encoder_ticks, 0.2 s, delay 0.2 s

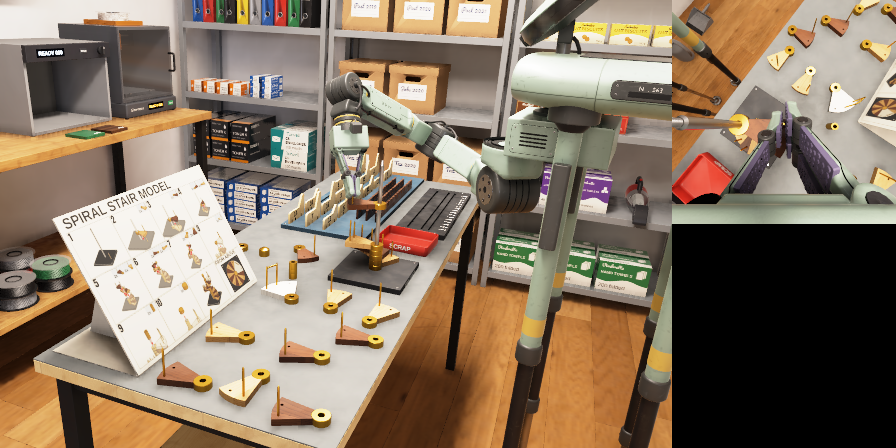R joints 49 92 -62 115 -49 98 -54, 548 132 219, -34 37 -86, 75 66 -1, 3. Torso joints 608. Base. Camera -26 1309 604, 44 -83 -34, -88 -48 4
2608,3096,1343,3356,1496,3165,1433,3,608,0,0,2048

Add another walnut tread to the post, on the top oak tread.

2618,3062,1306,3384,1454,3148,1422,0,608,0,0,2048
